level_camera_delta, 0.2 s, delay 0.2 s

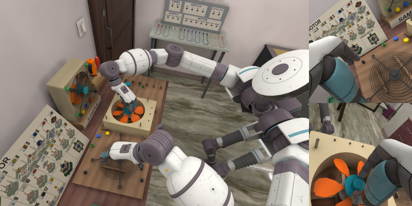R -71 763 628, 0 100 -1, 76 -1 -65, 20, tips 21 30 153, 23 86 155, 8 54 93. L -52 680 273, 0 100 0, 98 0 -18, 119, tips 22 14 152, 30 -130 154, 6 -130 154. Base. Camera 1697, 8 74 66, 99 -11 0

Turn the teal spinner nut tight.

R500502501501498500499t500502500i500498500m500500500 L500500501 B500500500
